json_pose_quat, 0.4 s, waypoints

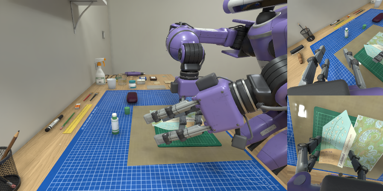R 510 197 56, 0 1 -100, 1 -100 -1, 98. L 627 396 157, 75 -43 -50, -50 -87 0, 58. Camera 684 744 339, -3 -95 -31, -100 3 -1
{"right": {"position": [0.510, 0.197, 0.056], "rotation": [0.003, -1.000, -0.004, -0.002], "gripper": 0.098}, "left": {"position": [0.627, 0.396, 0.157], "rotation": [0.129, 0.836, -0.225, 0.483], "gripper": 0.058}}

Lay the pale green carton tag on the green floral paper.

{"right": {"position": [0.510, 0.120, 0.058], "rotation": [0.001, -1.000, -0.004, 0.001], "gripper": 0.097}, "left": {"rotation": [0.128, 0.839, -0.223, 0.479]}}
